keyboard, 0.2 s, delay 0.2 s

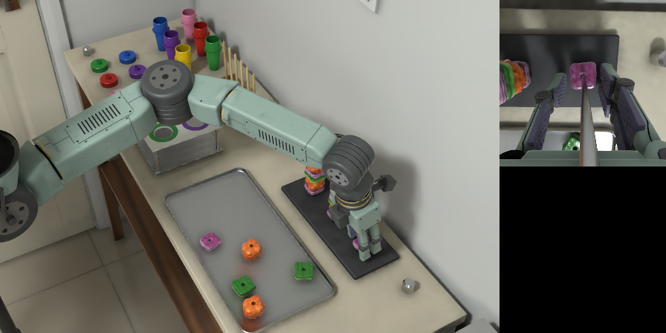R 211 1002 813, 21 97 11, 49 0 -87, 44. Base. Camera 1049, 0 70 71, 100 1 0

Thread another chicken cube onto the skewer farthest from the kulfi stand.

> a16 r27 s9
